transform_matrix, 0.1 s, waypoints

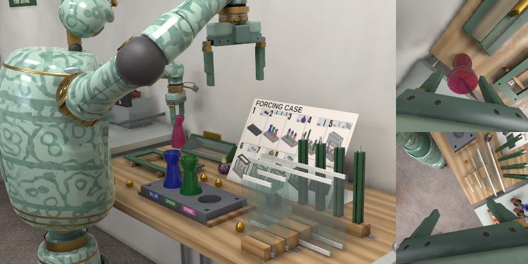R 399 -412 438, 0 -1 -100, 99 10 0, 110. L 515 620 120, 0 0 -100, -61 -79 0, 80. Base. Camera 5 -1465 600, 27 93 -24, 96 -29 -5
right matrix: -0.104 0.995 0.005 0.399 0.995 0.104 -0.008 -0.412 -0.008 0.004 -1.000 0.438; gripper: 0.110
left matrix: 0.794 -0.608 0.004 0.515 -0.608 -0.794 -0.003 0.620 0.005 0.000 -1.000 0.120; gripper: 0.080
base: 0.000 0.000 0.000

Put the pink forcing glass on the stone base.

right matrix: -0.104 0.995 0.005 0.399 0.995 0.104 -0.007 -0.413 -0.008 0.004 -1.000 0.438
left matrix: 0.794 -0.608 0.006 0.515 -0.608 -0.794 0.006 0.620 0.001 -0.009 -1.000 0.117; gripper: 0.054
base: 0.000 0.000 -0.001
